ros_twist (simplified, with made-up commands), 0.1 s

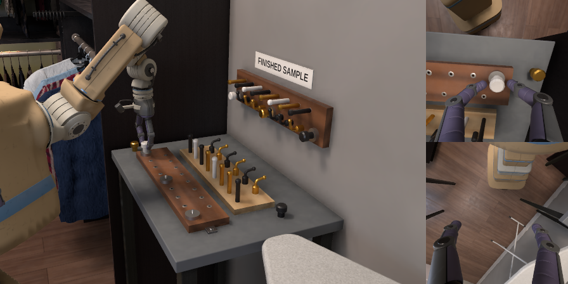R 324 -122 1105, 0 0 -100, 0 100 0, 126, tips 0 -74 146, 0 74 147. L -4 584 920, 0 0 -100, -92 40 0, 36, tips 0 26 146, 0 -26 147. Base. Camera 919 -323 1423, -55 75 -36, 81 59 1

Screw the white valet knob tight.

right_twist: {linear: {x: 0.000, y: 0.000, z: 0.000}, angular: {x: 0.00, y: 0.00, z: 0.00}}
right_gripper: {position: 0.126}
right_thumb: {thumb_x: 0.000, thumb_y: 0.000, thumb_z: 0.000}
right_index: {index_x: 0.000, index_y: 0.000, index_z: 0.000}
left_twist: {linear: {x: -0.002, y: 0.001, z: -0.005}, angular: {x: -0.01, y: 0.01, z: 2.07}}
left_gripper: {position: 0.036}
left_thumb: {thumb_x: 0.000, thumb_y: 0.000, thumb_z: 0.000}
left_index: {index_x: 0.000, index_y: 0.000, index_z: 0.000}
cmd_vel: {linear: {x: 0.000, y: 0.000}, angular: {z: 0.00}}
